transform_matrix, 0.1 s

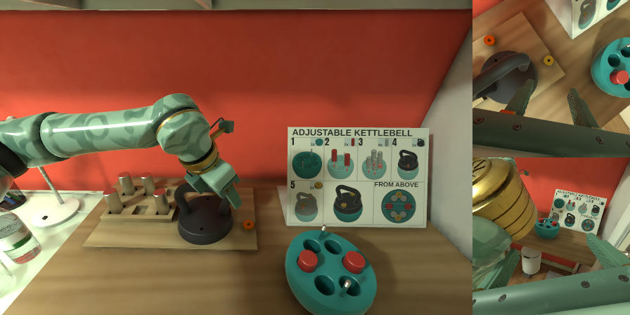R 107 -347 282, 80 57 -19, 59 -72 35, 110. L 500 180 195, 37 -19 -91, -46 -89 0, 56. Base. Head 22 31. Camera 191 33 500, 79 32 -52, 37 -93 0
right matrix: -0.065 0.595 0.801 0.107 0.395 -0.722 0.568 -0.347 0.916 0.354 -0.188 0.282; gripper: 0.110
left matrix: 0.811 -0.457 0.366 0.500 -0.414 -0.890 -0.192 0.180 0.413 0.004 -0.911 0.195; gripper: 0.056
base: 0.000 0.000 0.000
head: 0.381 0.544

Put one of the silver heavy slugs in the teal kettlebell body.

right matrix: -0.065 0.594 0.802 0.107 0.396 -0.722 0.567 -0.346 0.916 0.354 -0.189 0.282
left matrix: 0.850 -0.368 0.377 0.507 -0.337 -0.930 -0.149 0.235 0.406 0.000 -0.914 0.194
